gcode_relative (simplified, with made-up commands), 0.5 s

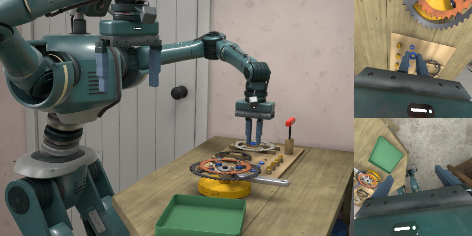R 436 -400 1206, 0 1 -100, -39 -92 0, 110. L 508 214 965, 0 -1 -100, -100 0 0, 18. Base. Camera 945 -1261 1339, -42 89 -20, 90 43 1

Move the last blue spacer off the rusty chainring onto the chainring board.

T2 G91 G1 X-0.3 Y119.7 Z-8.5 A0.5 B-0.2 C0.0 S13.4
